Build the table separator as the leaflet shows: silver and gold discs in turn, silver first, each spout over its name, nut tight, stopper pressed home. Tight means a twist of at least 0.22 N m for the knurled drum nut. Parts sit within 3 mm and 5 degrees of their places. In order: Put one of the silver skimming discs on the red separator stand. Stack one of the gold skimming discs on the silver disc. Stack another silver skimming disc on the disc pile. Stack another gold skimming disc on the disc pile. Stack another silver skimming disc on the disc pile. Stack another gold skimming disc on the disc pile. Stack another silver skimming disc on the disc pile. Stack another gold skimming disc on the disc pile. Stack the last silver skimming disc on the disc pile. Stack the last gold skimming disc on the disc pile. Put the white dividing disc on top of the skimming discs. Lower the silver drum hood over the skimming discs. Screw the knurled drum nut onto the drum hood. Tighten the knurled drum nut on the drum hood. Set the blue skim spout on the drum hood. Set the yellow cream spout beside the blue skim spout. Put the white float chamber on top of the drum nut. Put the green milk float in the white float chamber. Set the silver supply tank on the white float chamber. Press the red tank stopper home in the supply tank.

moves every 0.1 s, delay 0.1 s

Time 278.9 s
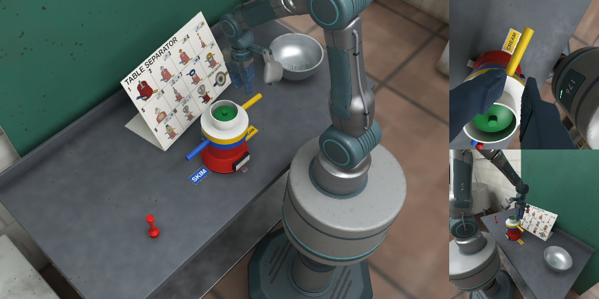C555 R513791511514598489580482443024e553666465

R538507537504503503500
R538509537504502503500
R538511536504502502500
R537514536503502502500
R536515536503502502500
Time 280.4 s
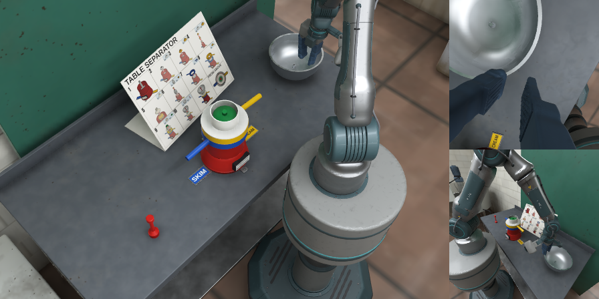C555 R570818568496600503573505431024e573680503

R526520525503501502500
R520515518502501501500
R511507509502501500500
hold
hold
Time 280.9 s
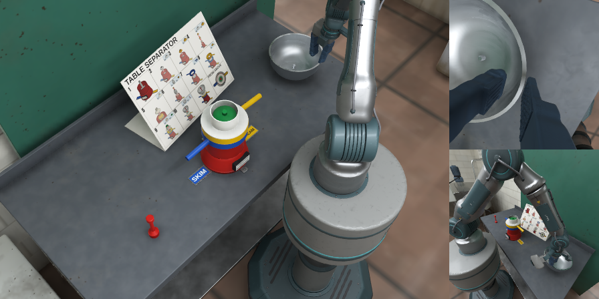C555 R581826579493600507571510430024e580689513

hold
R500499500
hold
R499504497
R498512493
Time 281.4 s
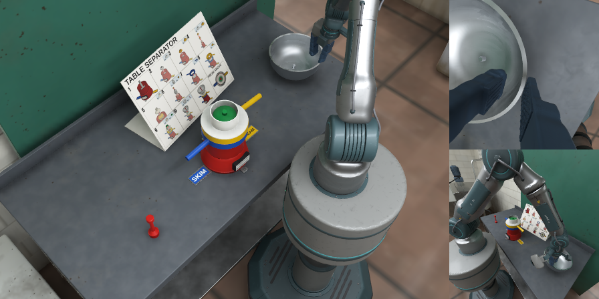C555 R581826579493600507571510430024e580689513

R496518493
R496521496
R496519500
R497515501
R498511501
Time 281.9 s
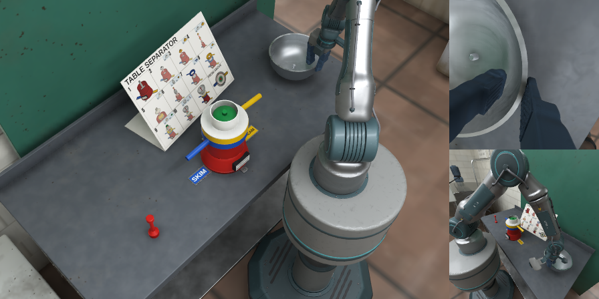C555 R579836577493600507571510430024e580694518

R498508500
R499504500
R500501500
hold
hold
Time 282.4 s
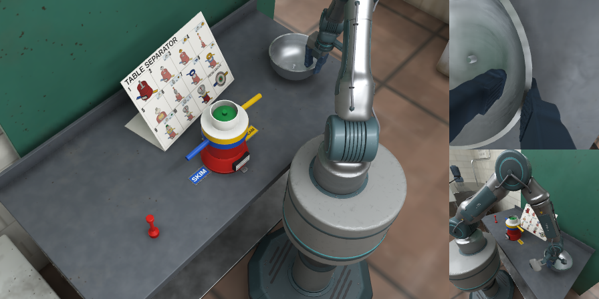C555 R578840578493600507571510430024e579697521

R500498498500500501476
hold
R501498499500500500500
hold
R500499499
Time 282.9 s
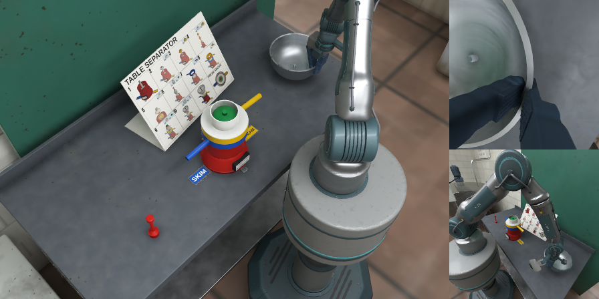C555 R578840578493599507571510431002e579697521

hold
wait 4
R500499498
hold
hold
hold
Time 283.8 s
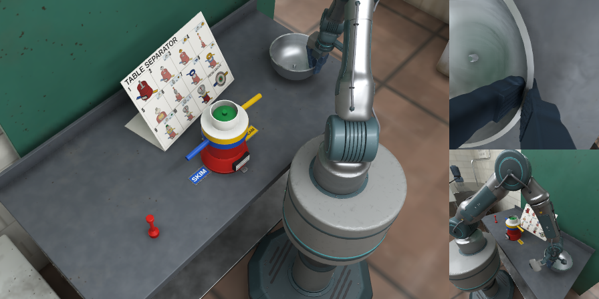C555 R578840578492599507571511430002e579697520

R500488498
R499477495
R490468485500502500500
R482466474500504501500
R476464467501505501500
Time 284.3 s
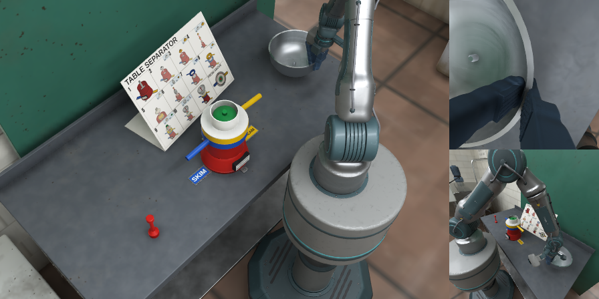C555 R575831574494600506570509429002e578691515

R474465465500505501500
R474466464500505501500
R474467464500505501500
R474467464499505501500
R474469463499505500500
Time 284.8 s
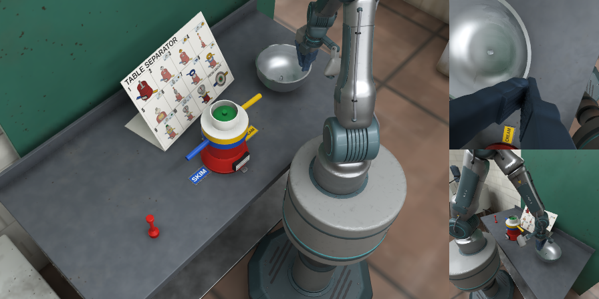C555 R561813555494600508562510422000e571675494

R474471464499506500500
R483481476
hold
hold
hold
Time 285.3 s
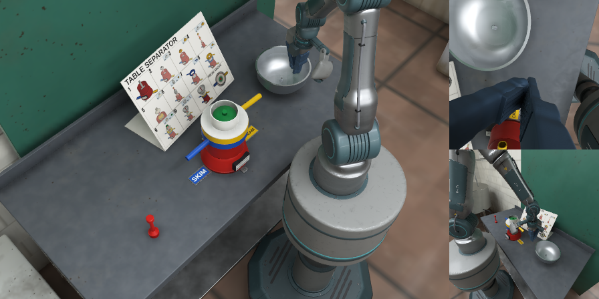C555 R553804544495600508557509419000e568668478

hold
R500498498500500500524
hold
hold
hold
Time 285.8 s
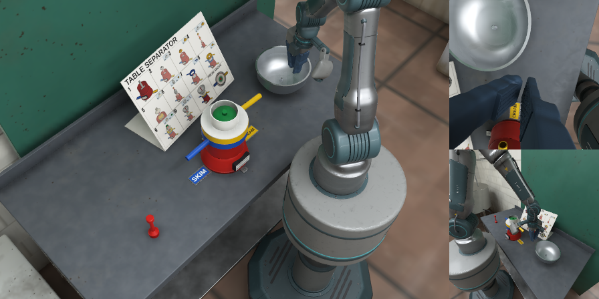C555 R553804544495600507557509419016e568668478

hold
hold
R495503502500509500500
R489508506500518500500
R482512510501526500500
R478513512501532501500
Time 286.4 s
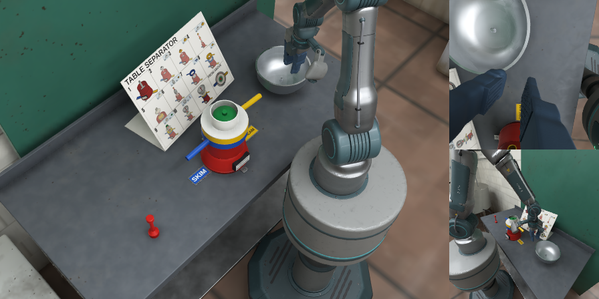C555 R550805545496600507546508412024e567669481

R476515512500536501500
R476516514500537501500
R477517513501536501500
R478518512501536500500
R480520510501536500500
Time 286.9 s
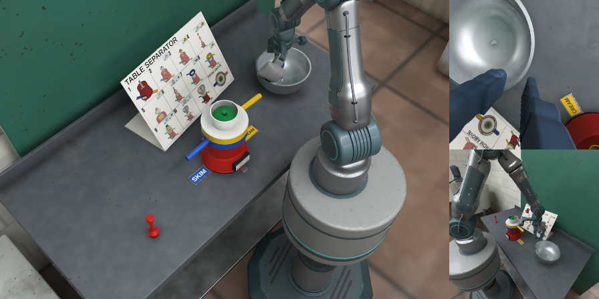C555 R538814553502600509484509402024e557676492

R482521509501535501500
R487519506501530501500
R491514504500522501500
R496507501500512501500
hold
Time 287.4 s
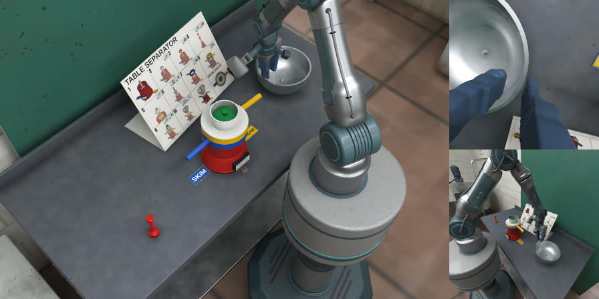C555 R529825558507599507433510426024e548685502

hold
R500498499
R500500499
R499508499
R499517499
